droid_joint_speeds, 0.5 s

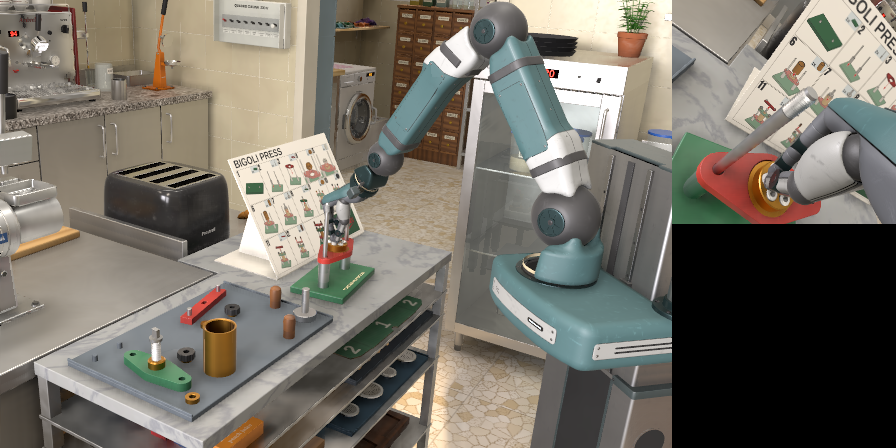R joints 59 25 121 -4 0, 343 -436 123, 1 -1 -100, 52 -85 2, 0, tips 15 41 124, 17 51 125, 6 44 69. Torso joints 709. Base. Camera 754 991 670, -26 -91 -33, -96 26 6

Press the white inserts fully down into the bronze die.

[0.00, 0.06, 0.00, -0.06, 0.00, 1.00, 0.001, 0.003, -0.002, 0.000, -0.002, -0.002, 0.001, 0.000, -0.011, -0.001, 0.000, 0.000, 0.000]
